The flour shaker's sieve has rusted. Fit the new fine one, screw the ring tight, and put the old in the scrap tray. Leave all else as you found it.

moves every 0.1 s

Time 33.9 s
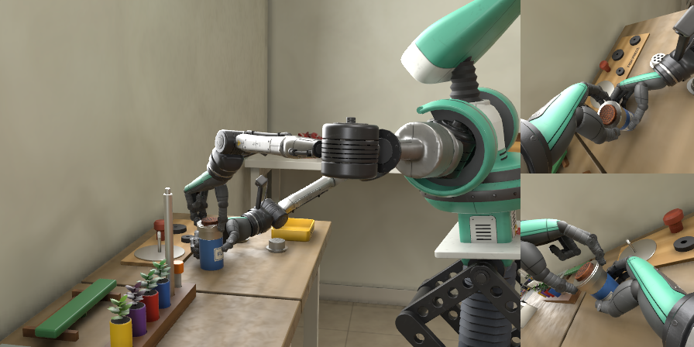C511 R470617612479526406402500522047t516515624i521577626m504578625r488577622l473573609e572580693 L470601612501600500574500432054t516488624i524419626m506418626r490459557l478459552e534546524

L499499499500452500500i499508499e493500506
L499499500499450500500r500499499
L499500500499445500500m500507499r500499499
L499499500499440500500t498486498i499506499
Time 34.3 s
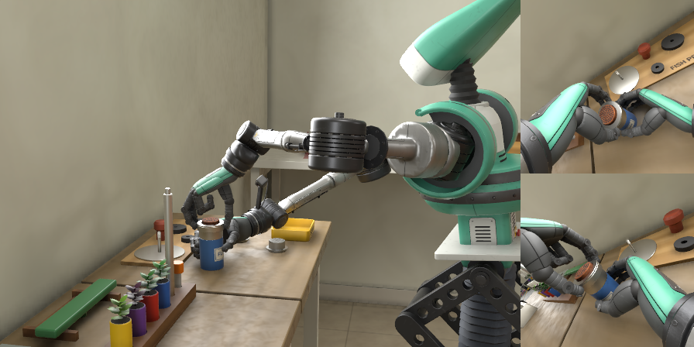C511 R470617612479526406402500522047t516515624i521577626m504578625r488577622l473573609e572581694 L470601612501600501600499500054t516489624i524420625m507419625r490457556l478459551e529545530

L500499500500438500500
L500500500499438499500t499487499m500506499e475486552
L500500500499438499500i499505500
L500500499499438499500e483495551
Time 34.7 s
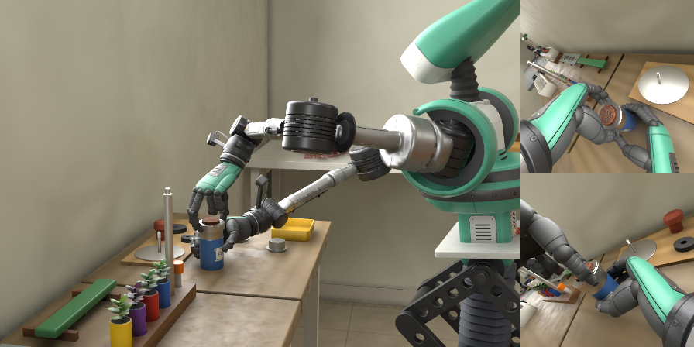C511 R470617612479526406402500522047t515515624i521577626m504578625r488577622l473573609e572580693 L469601612500600502564499577054t514489624i524420625m507419625r490457556l478459551e519540550

L501501499499439499500e488494549
L501500499499442499500e493487547
L500500500499450500500
L500499500499463500500e498497527
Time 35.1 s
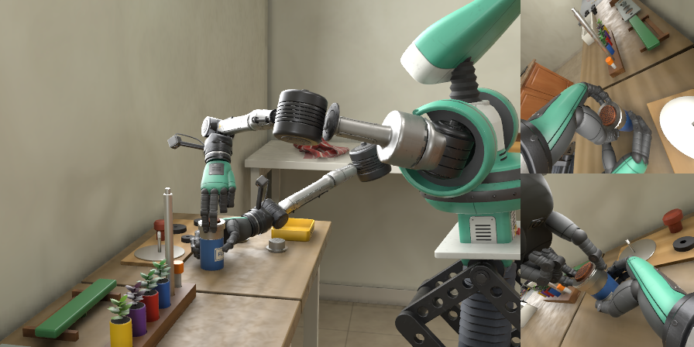C511 R470617612479526406402500522047t515514624i521576626m504577625r488577622l473573609e573581693 L470600612499600500492500600054t514489624i524420625m506419625r490457556l478459551e516537568

L500498499500481500500
L499496499500494500500e501493506
Le501495502
Lt502487499
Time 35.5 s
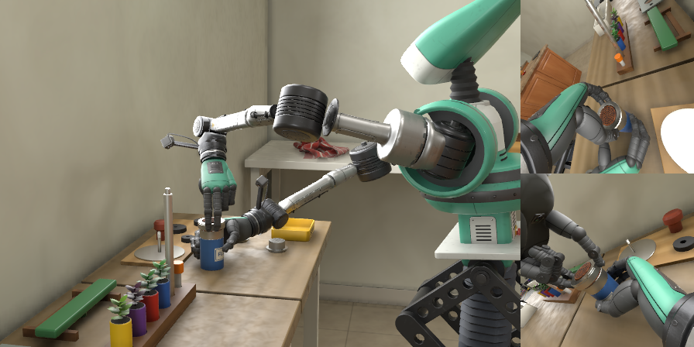C511 R470617612479526406402500522047t515515624i521576626m504577625r488577622l473573609e573581693 L470599611499600500482500598054t514489624i524420625m506418625r490457556l478459551e516536572

hold
hold
hold
Rt500518497i500490498m500494499r499498500 L500494500
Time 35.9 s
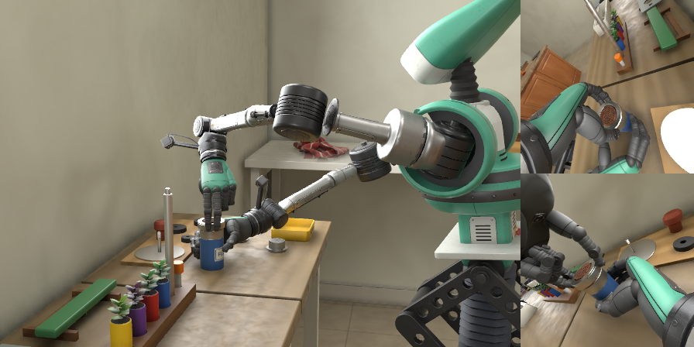C511 R470617612479526406402500522047t515514624i521576626m504577625r488577622l473573609e573581694 L470599611499600500482500598054t515489624i524420625m506419625r490457556l478459551e516535572

Rt500504500i500498500m500498500r500499500 L500486499
Rt500499500i500501500m500501500r500501500l500501500 L497477495
Rt500499500i500502500m500502500r501502500l500502500 L494473488
Rt499499500i500502500m500502500r500503500l500503500 L488472473
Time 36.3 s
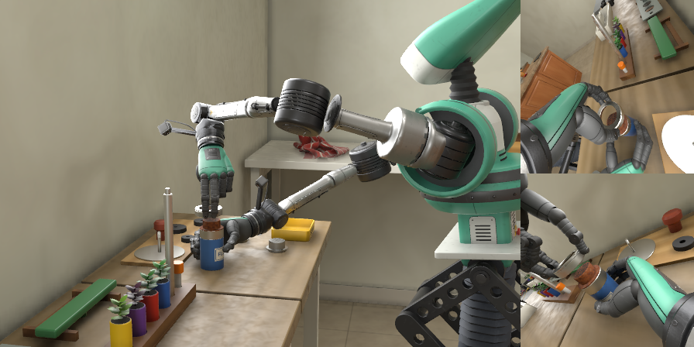C511 R470617612479526406402500522052t516512624i521578626m504579625r488579622l473574609e573581694 L468590608499600500482500598054t515489624i524420625m506419625r490457556l478459551e517533570

Rt499498500i500502500m500503500r500503500l500503500 L482474459e507487478
Rt499494500i500506500m500506500r500506500l500509500 L479477451
Rt500491500i500511500m500511500r500511500l500514500 L479481453
Rt500489500i500514500m500513500r500513500l500516498 L484487462
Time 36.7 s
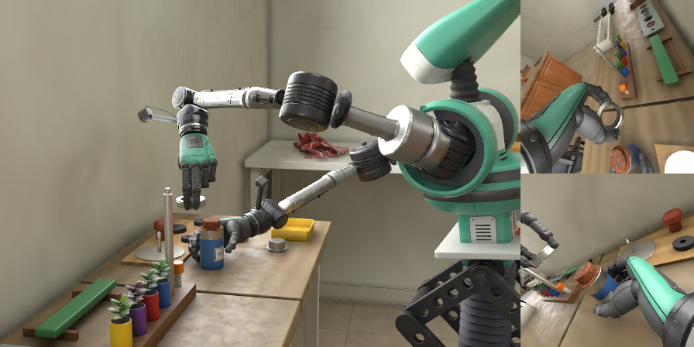C511 R470617612479526406402500522068t515505625i521587626m504588625r488588622l472587609e573580693 L459581589500600500482500598054t515489624i524420625m506419625r490457556l478459551e519529561

R500498501m500509500 L488491473
R502488506504502499500l500505498 L494495486
R505477511509505498500
R508468511516509495500e511504523
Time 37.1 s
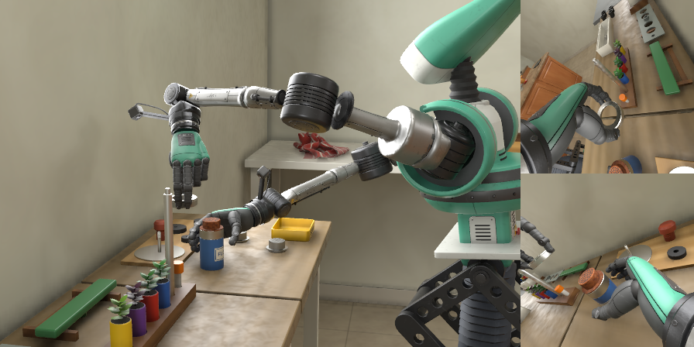C511 R471612615475534409404501526081t515499625i521594626m504594625r488594622l472594607e575581698 L457579584499600500482500598054t515489624i524420625m506419625r490457556l478459551e520529558

R509465508521513493500e503491516
R509460503525516491500e492472506
R512457497528518488500
R514458491527517487500
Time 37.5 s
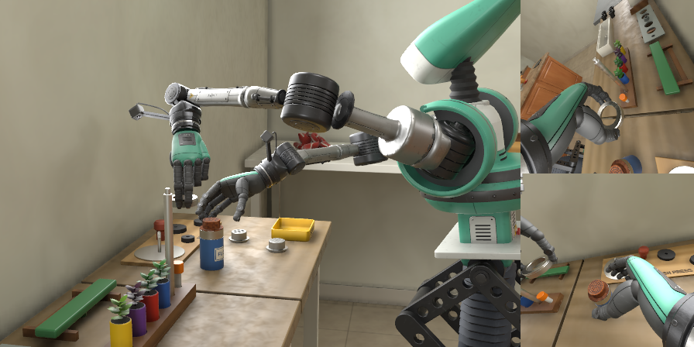C511 R475597617464567435413501549081t515499625i521594626m504594625r488594622l472594607e572573701 L457579584499600500482500598054t515489624i524420625m506419625r490457556l478459551e520529558

R513466488521513488500e481448473
R509478490513508492500e487458477
R504489495507504496500t500501500
R502497499
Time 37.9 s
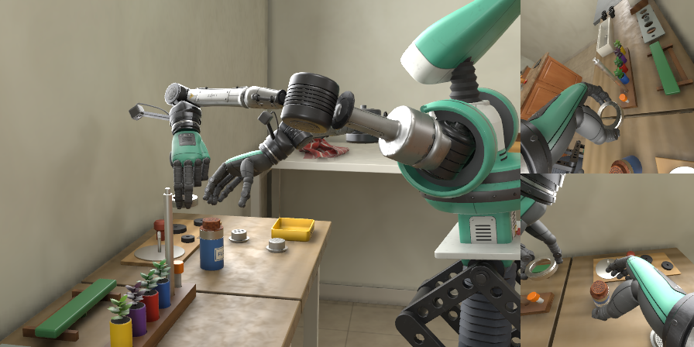C511 R478589615465580451419500558080t515499625i521594626m504594625r488594622l472594607e567557692 L457579584499600500482500598054t515489624i524420625m506419625r490457556l478459551e520529558

hold
hold
hold
Rt500497500i498503500m500489499r500495500l500499501
Rt500493499i496507499m500464484r500471493l501488503
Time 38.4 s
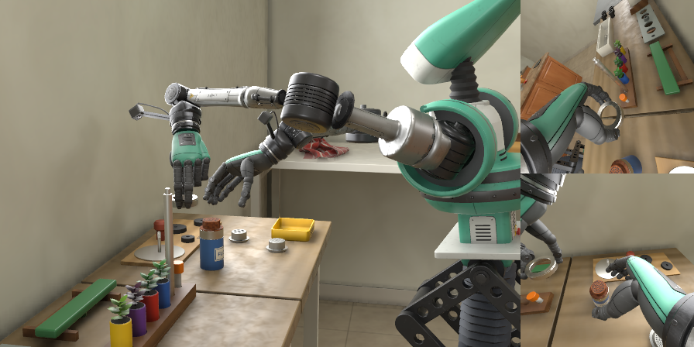C511 R478589615466580451418500558080t515499625i521595626m504592625r488593622l472594607e567556692 L457579584499600500482500598054t515489624i524420625m506419625r490457556l478459551e520529558

R500500500t500490499i495509498m501455465r501450471l505457495
Rt500491498i496508498m502464454r502455453l507445470
Rt500495499m502484466r502476458l505462452
Rr501495473l501488459
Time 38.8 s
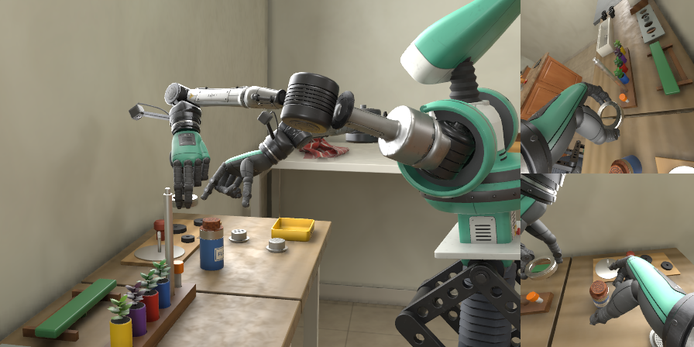C511 R478589615466580451418500558071t515489623i516606624m506544580r490540578l479537580e567556692 L457579584499600500482500598054t515489624i524420625m506419625r490457556l478459551e520529558

Rt500499500m500499495l499501481
Rm500500498r500500495l501500496
Rr500500498l501500498
hold
hold
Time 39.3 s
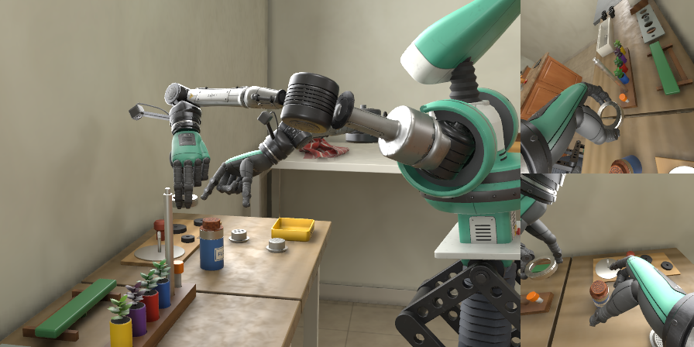C511 R478589615466580451418500558072t515488623i515606624m506544574r490540566l479539560e567556692 L457579584499600500482500598054t515489624i524420625m506419625r490457556l478459551e520529558

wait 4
R498502499t500502501i500492502
R495505499t500508502i500486502e499497496
R493508498t500511501i500483501e499498495
R491509499t500512501i500488500
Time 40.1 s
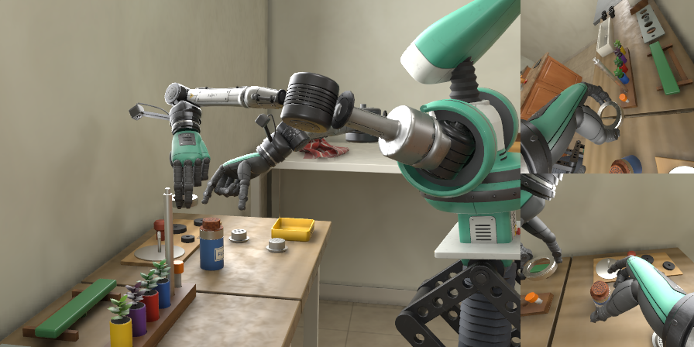C511 R476591615466580451418500558058t515495625i516592626m506544574r490540566l479539560e567556691 L457579584499600500482500598054t515489624i524420625m506419625r490457556l478459551e520529558

R491510498t500511500i500489500
R491510498t500511500i500494500 L500499500
R493510498t500511500i500495500
R494510498t500510500i500495500
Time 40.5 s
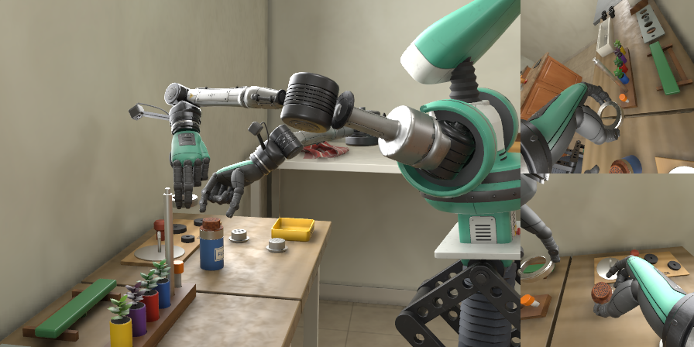C511 R472596614466580451418500558039t515509625i516582625m506544574r490540566l479539560e566558688 L457579584499600500482500598054t515489624i524420625m506419625r490457556l478459551e520529558

R496509497t500502500i500494500 Lt502486499i498506499m500505499
R497508498t501513499i501482498m500500497r500500498l500501498
R498506498t500501500i500499500m499500500r501500500l500501500
R499506498t500501500i500501500m500500501r500500501
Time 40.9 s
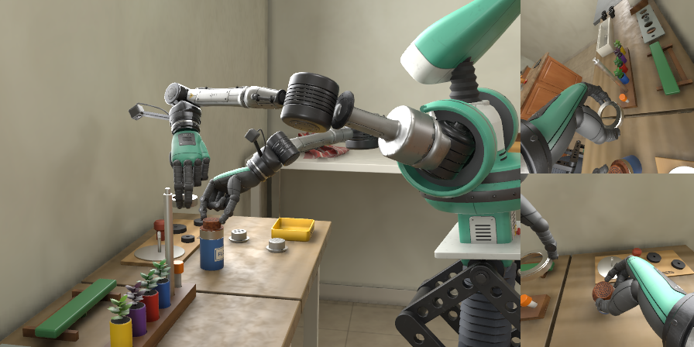C511 R471599613466580451418500558023t516519624i516570625m506544573r490540565l479539559e566559686 L457579584499600500482500598054t516488624i523419625m506418625r490457556l478459551e520529558

R499506498i499509501r500500501l500500501 Lt500485498i499507499m500507499
R499505498i499504500
hold
Lm501507499
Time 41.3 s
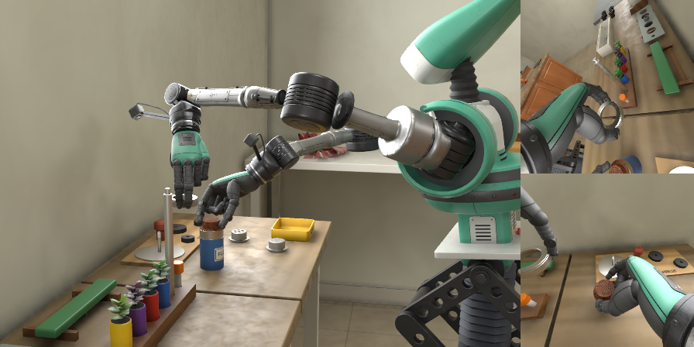C511 R470601612466580451418500558030t515515625i515578625m506544575r490540566l478540560e565560684 L457579584499600500482500598054t515488624i523419625m506418625r490457556l478459551e520529558

hold
Lt500487499i499507500
hold
hold
R500500500499499501500t500506500i500495500
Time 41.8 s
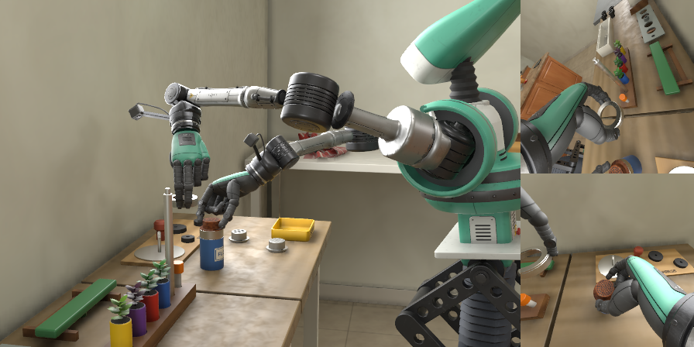C511 R470601612466580451418500558030t515515625i515578625m506544575r490540566l478540560e565560684 L457579584499600500482500598054t515488624i523419625m507418625r490457556l478459551e520529558

R500500501
R500500501500498500500t500506500i500495500
R500499500500498500500t500505500i500495500
R500499500500498500500t499500500i500495500
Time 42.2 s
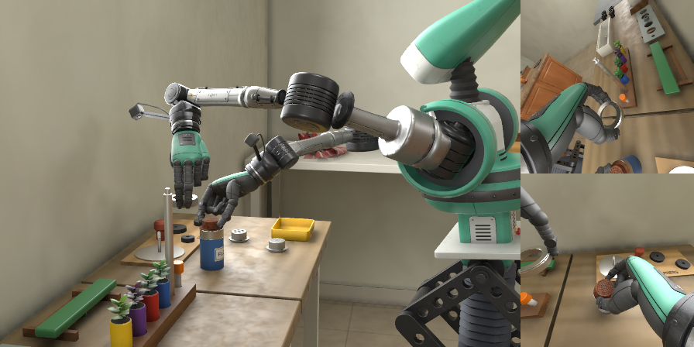C511 R470601612466580450417500556022t515521625i515573625m506544575r490540566l478540560e566560685 L457579584499600500482500598054t515488624i523419625m507418625r490457556l478459551e520529558

Rt500502499i501498500
R500500500500498500500t500508498i501494499m500500498r500500498l501500499
R500498500t501514497i501490498m500500497r500500497l501500497
R501492500t501514497i501488497m500500497r500500497
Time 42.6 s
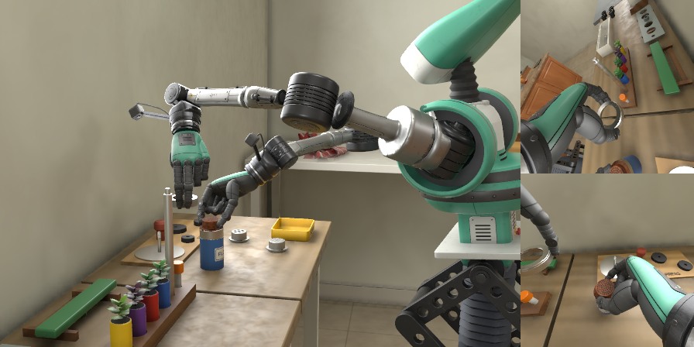C511 R470601612467580449416500554021t515522624i515572626m506544573r490540565l479540558e566560686 L457579584499600500482500598054t515488624i523419625m507418625r490457556l478459551e520529558

R503484502t501514497i501487497m500500497r500500497l500500497
R510480512m500500497r500500497
R518481524m500500497r500500497l500500498
R527492537m500500497r500500497l501501498
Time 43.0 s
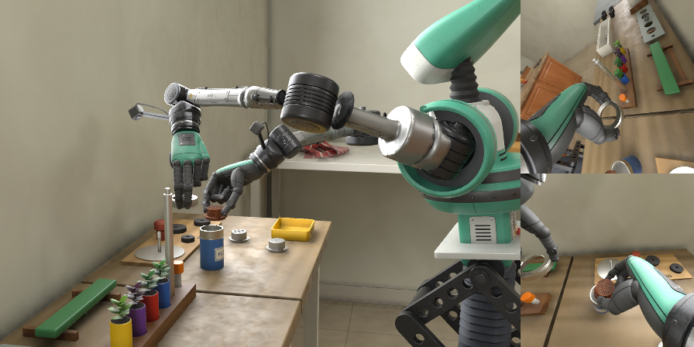C511 R474594617467580449416500554020t515522624i515572625m506544569r490540561l479540555e567557693 L457579584499600500482500598054t515488624i523419625m507418625r490457556l478459551e520529558

R532504544500499500500 Lt499486498i500507499m500507499
R535512548m500500497r500501497l500501498
R536514547
R537515547m500500497l500500498
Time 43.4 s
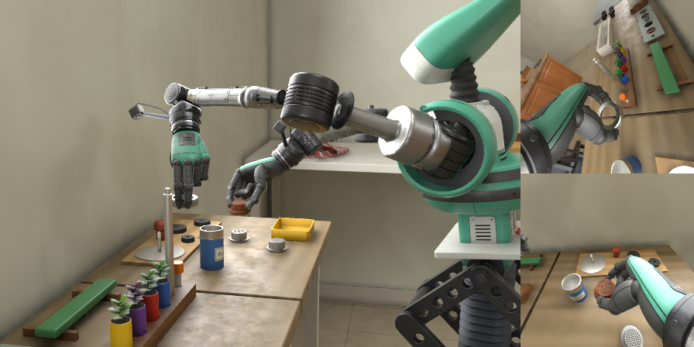C511 R488597635467579449416500554020t515523624i515572625m506544566r490541558l479541553e577559714 L457579584499600500482500598054t513488624i524420625m507418626r490457556l478459551e520529558

R536516547 Lt502487499m500506499
R536515547m500501498r499501499l500501499 Lt502488499i499505499
R536515547 Li499505500
R536515547500499500500
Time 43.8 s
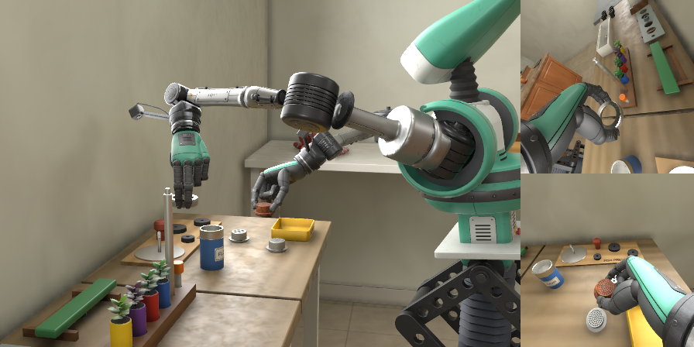C511 R503603654467579449415500553021t515523624i515572625m506545563r490541557l478542551e594561731 L457579584499600500482500598054t514488624i524419625m507418625r490457556l478459551e520529558

R536516547r500502499l500500499
R535520546
R532523542
R522527528
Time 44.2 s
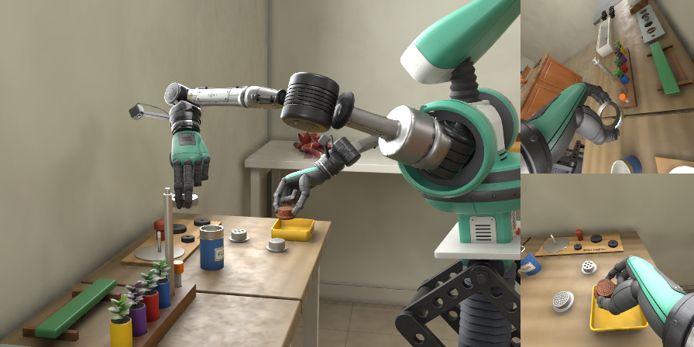C511 R517611673467579448415500553021t515523624i515572625m506545563r490543556l478542551e616564742 L457579584499600500482500598054t514488624i524419625m507418626r490457556l478459551e520529558

R511528514
R503524505
R501518502e499504499
R500510500e497500499
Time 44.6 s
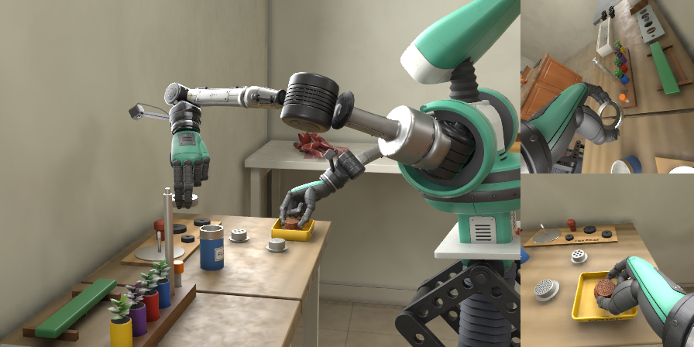C511 R520621677468579448415500553021t515523624i515572625m506545563r490543556l478542551e621567743 L457579584499600500482500598054t514488624i524419625m507418626r490457556l478459551e520529558

Re499500500
hold
Lt502487499i499506499
Rt501510498i501490498
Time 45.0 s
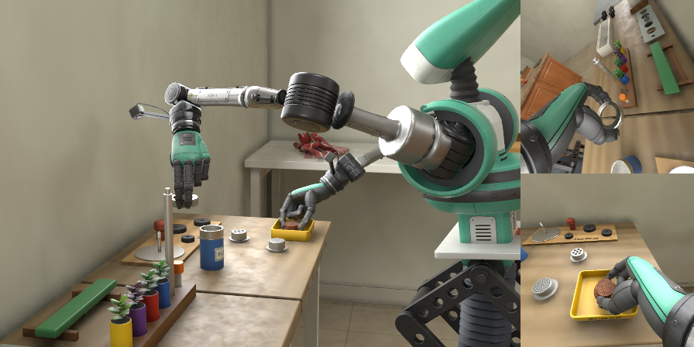C511 R520622677468579448415500553021t515523624i515572625m506545563r490543556l478542551e621567742 L457579584499600500482500598054t515488624i524419625m507418626r490457556l478459551e520529558

Rt500503500i500497500
R500499500500501500500t500499500i500501500
R501500500500502500500t500499500i500501500
R501498500t500498500i500502500
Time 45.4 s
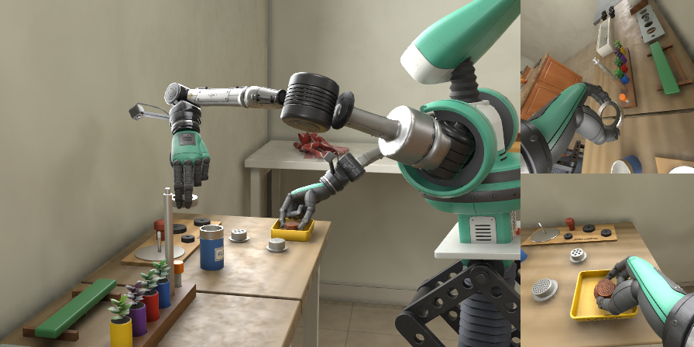C511 R520622677467579449416500554023t515521624i515574625m506545563r490543556l478542551e620567742 L457579584499600500482500598054t515488624i524419625m507418625r490457556l478459551e520529558

R501489499500501500500t500498500i500502500
R500479497500502500500t500494500i500505500m500500502r500499501l500499501
R499474483498510501500t500494500i500505500m500499506r500499502l501497503
R498476466496518503500m500500506r500498506l500499504
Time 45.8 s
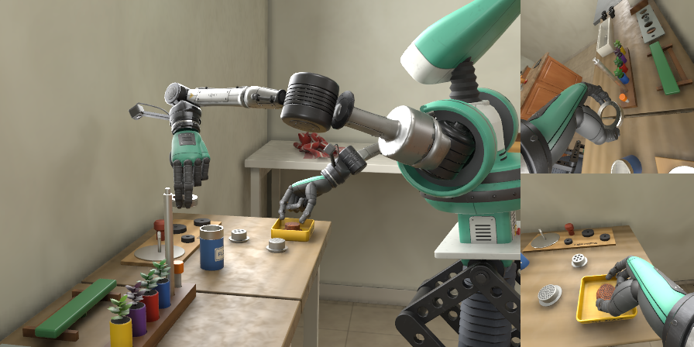C511 R520615674464579450419500559030t515516624i514578625m506544565r490542557l478540552e619566742 L457579585499600500482500598054t515488624i524419625m507418625r490457556l478459551e520529558

R498485449495527505500m500500506r500499504l501499503
R497494440494532506500m500500505r500497504l501500505e422516454
R497499436494533507500m500499504r500499505e413503437
R496501440496529507500l500500504e423497428
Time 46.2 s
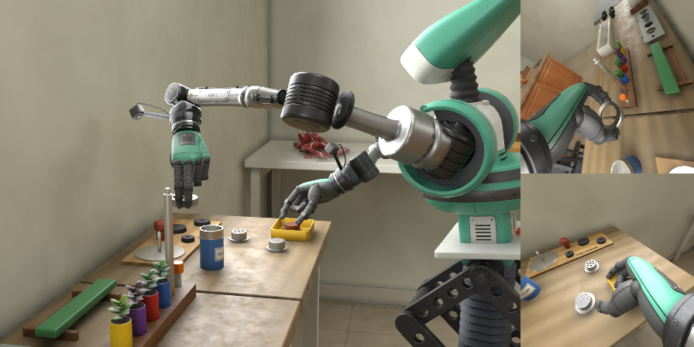C511 R517611653440571464449501586033t515514624i514579625m506544573r490540563l479539557e591571726 L457579584499600500482500598054t515488624i524419625m507418625r490457556l478459551e520529558

R498506454498521505500m500500502e447498438
R500508470499512503500m500500501e469497457
R501506487499505502500r500500501e486497479
hold
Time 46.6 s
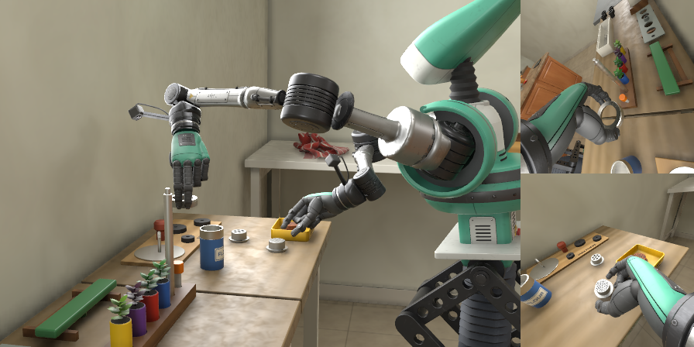C511 R516613639429567476468500595033t515514624i514579625m506543574r490540566l478539559e575571707 L457580584499600500482500598054t515488624i524419625m507418625r490457556l478459551e520529558

R500500500500500500500
hold
hold
hold
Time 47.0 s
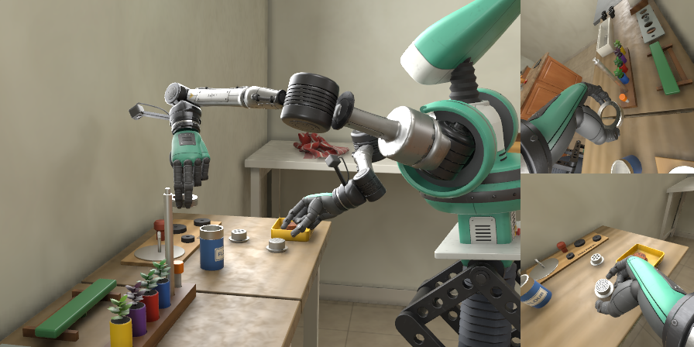C511 R516613639429567476468500595033t515514624i514579625m506543574r490540566l478539559e575570707 L457579584499600500482500598054t515488624i524419625m507418625r490457556l478459551e520529558

hold
hold
hold
R493505506t500501500i500499500e500493502
R486511510t500505500i501495500m500500499r500500499e499487503
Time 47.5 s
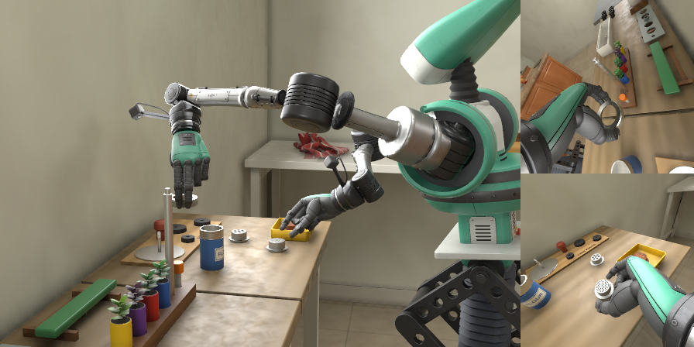C511 R514615641429567476468500595032t515514624i515579625m506543574r490540566l478539559e575570707 L457579584499600500482500598054t515488624i524419625m507418625r490457556l478459551e520529558

R484515511500500499500t500502500i500498500m499500500r500501500e498486501
R486517507t501505500i501495500m500500499e496488497
R490515503t500499500i500501500m500500501r500500501e496494495 Lt500488499
R494513500
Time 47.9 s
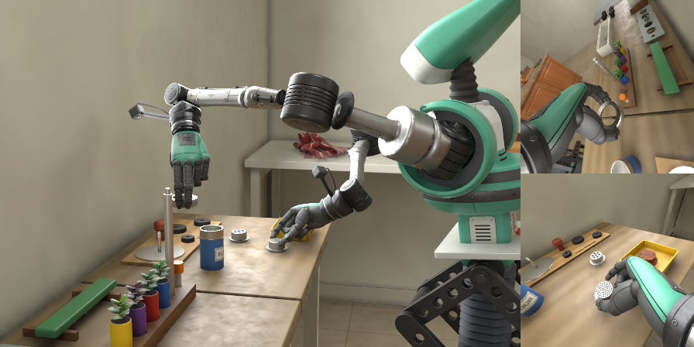C511 R509621643430567476468500595027t515517624i515576625m506543574r490540566l478539559e574565707 L457580584499600500482500598054t515488624i524419625m507418625r490457556l478459551e520529558

R498507499
hold
hold
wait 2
R500500500501499500500t500505500i500495500
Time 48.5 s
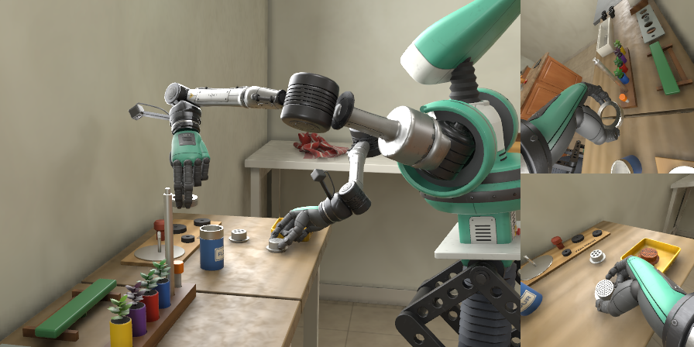C511 R509622643430567476468500595029t515516624i515577625m506543575r490540567l478539559e573566706 L457579584499600500482500598054t515488624i524419625m507418625r490457556l478459551e520529558

hold
Rt500505500i500495500
R500499500500498500500t500504500i500495500
Rt500499500i500499500
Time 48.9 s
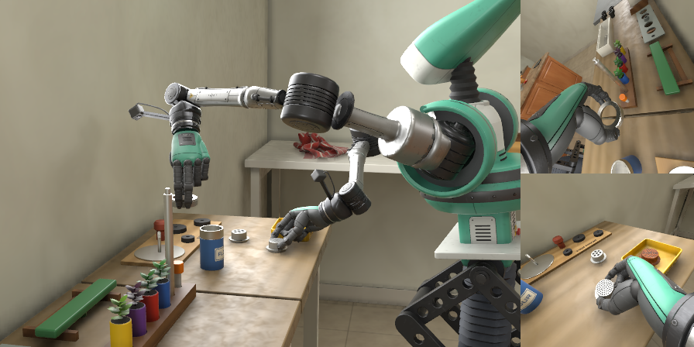C511 R509622643431568475466500594022t515520625i515572626m506543575r490540567l478539559e573565706 L457579584499600500482500598054t515488624i524419625m507418625r490457556l478459551e520529558

R500499500500498500500t500504499i500495499m500500499r500500499
Rt501510498i501490498m500500497r500500497l501500498
R500498500500498500500t501514497i501487497
R500492500m500500497r500500497l501500497
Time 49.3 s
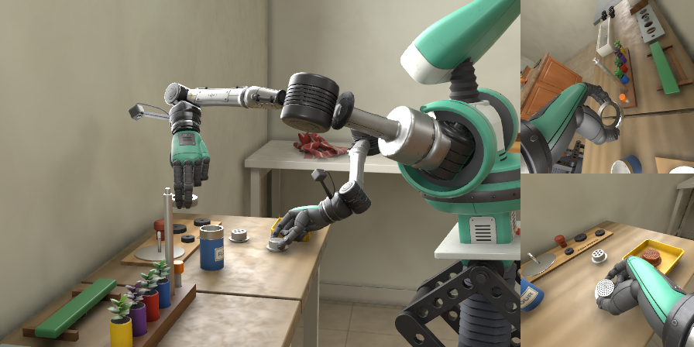C511 R509622643431568474464500593021t515522624i515571625m506543572r490540564l479539558e574565707 L457579584499600500482500598054t515488624i524419625m507418625r490457556l478459551e520529558

R499484499500498500500t501513497i502487497m500500497r500500497
R493474495500495500500t501513498i502487497m500500497r500500497l501500498
R486468491500491500500m500500497r500500497l500500498
R475464484500486500500m500500497r500500497l500500498
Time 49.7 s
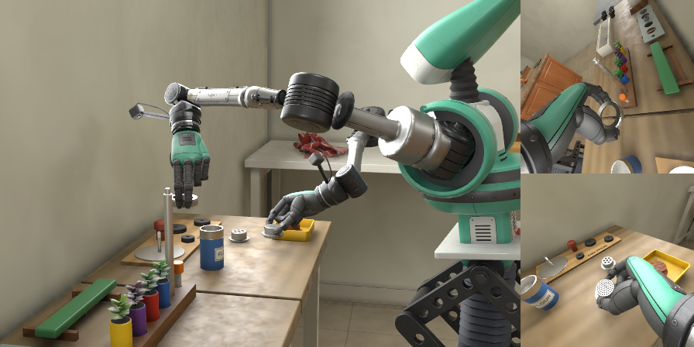C511 R505611640434568468456500590021t515522624i515571625m506544568r490540561l479539555e574559709 L457579584499600500482500598054t515488624i524419625m507418625r490457556l478459551e520529558

R466465478500481500500
R461468474500478500500m500500497r500501497l500501498
R459471473500478501500
R461476473500481501500m500500497l500501498
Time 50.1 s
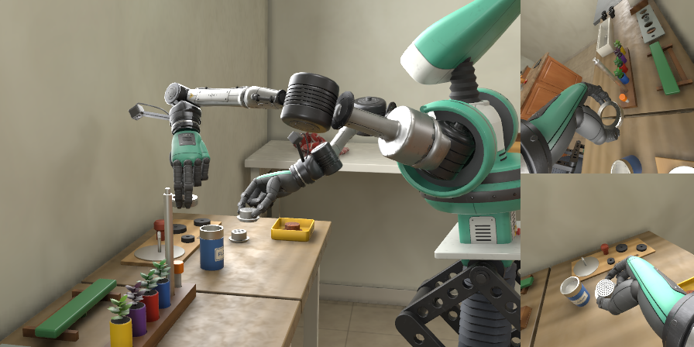C511 R489599629446568450432499573021t515522624i515571625m506544565r491541558l479540552e573552708 L457579584499600500482500598054t515488624i524419625m507418625r490457556l478459551e520529558

R465482474500485501500m500501498r499501499
R473492477499491500500
R481499482499496500500
R491501490m500501499r500501499l500501499
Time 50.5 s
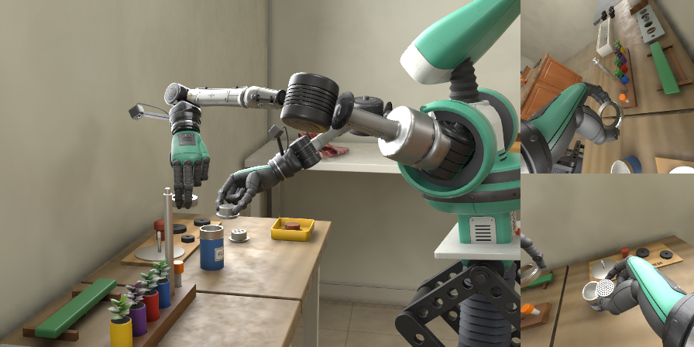C511 R479596620452568444424500565021t515522624i515571625m506545563r490541557l478541552e570551700 L457579584499600500482500598054t515488624i524419625m507418625r490457556l478459551e520529558

hold
hold
hold
R500501500
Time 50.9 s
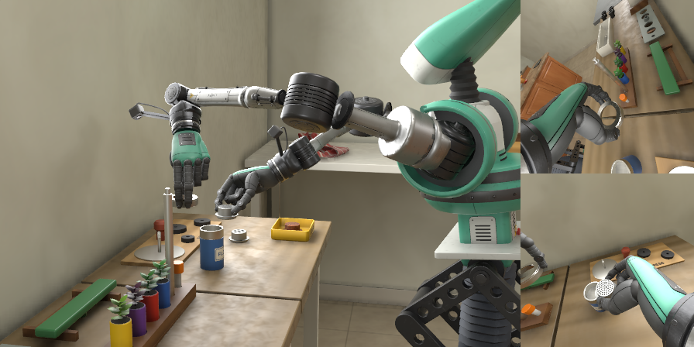C511 R479596620452568444424500565021t515522624i515571625m506545562r490542556l478542551e569551699 L457579584499600500482500598054t515488624i524419625m507418625r490457556l478459551e520529558

hold
hold
hold
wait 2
R494500493
